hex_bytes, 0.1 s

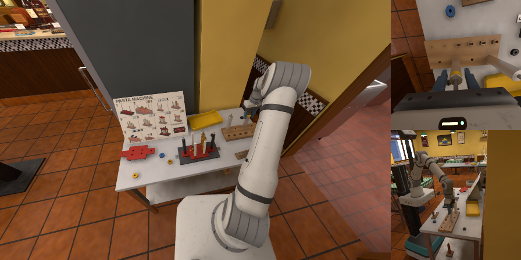R 353 586 643, 0 100 0, -98 0 -21, 41. Base. Camera 721, 0 75 66, 100 0 0

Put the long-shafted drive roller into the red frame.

7FE800804800800800D29800800800
